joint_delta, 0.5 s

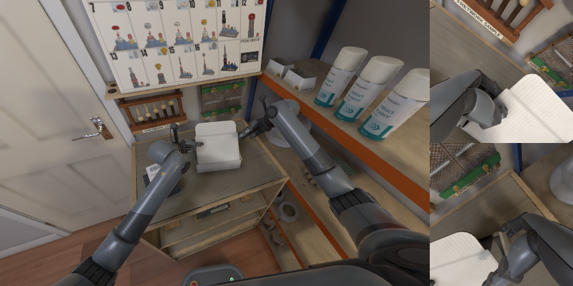R joints 27 38 -14 95 63 -82 78, 622 -196 157, -15 81 -56, 68 -33 -66, 96, tips 16 -9 123, 29 103 124, 6 103 125, -13 40 67. L joints 13 15 -31 108 15 -60 115, 601 -2 147, 29 -88 -38, -67 -47 57, 1, tips 17 -43 121, 25 -60 123, 6 -59 124, -14 -43 57. Torso joints 779. Base. Head -7 47. Camera 129 -9 653, 68 -8 -73, -12 -99 0

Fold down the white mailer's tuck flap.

R426545482701351559496501t500500500i500500500m500501500r500500500 L499499498498495502501499t500485494i499512495m500515491r500500500
